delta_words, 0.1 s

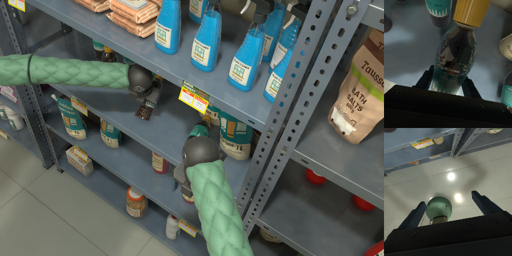R 83 874 491, 0 100 0, 82 0 -57, 110. L -74 992 968, 12 92 37, 92 3 -38, 59. Camera 1073, 7 76 65, 100 -9 0

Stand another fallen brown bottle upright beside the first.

R right 0 tipaway 0 L left 28 up 8 away 23 tipaway 9 ccw 1 tipright 3 close 9
